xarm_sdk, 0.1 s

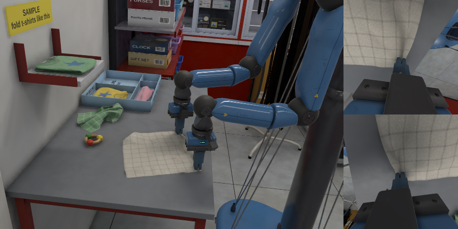R 481 21 833, 1 0 -100, 91 41 1, 2. L 401 257 833, 0 -1 -100, -98 -21 0, 2. Base. Camera 457 1141 1443, 5 -90 -43, -99 -8 7
right.set_servo_cartesian([480.8, 21.0, 833.3, 179.7, 0.0, 114.1])
right.set_gripper_position(19)
left.set_servo_cartesian([400.6, 256.8, 833.4, 180.0, -0.3, -77.9])
left.set_gripper_position(19)
base.move(0.0, 0.0, 0.0)

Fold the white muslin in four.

right.set_servo_cartesian([481.2, 20.7, 833.5, 179.7, 0.0, 113.6])
right.set_gripper_position(0)
left.set_servo_cartesian([401.3, 256.8, 833.6, 180.1, -0.2, -77.4])
left.set_gripper_position(0)
base.move(0.1, -0.1, 0.0)
